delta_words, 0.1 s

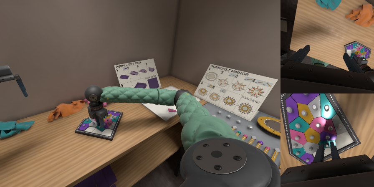R -232 512 532, 0 100 0, 84 0 -54, 20. L -531 257 403, 0 100 0, 67 0 74, 110. Base. Camera 551, 0 49 87, 100 -1 0

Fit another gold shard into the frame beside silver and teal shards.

R right 23 up 16 away 10 ccw 6 L right 0 B500500500
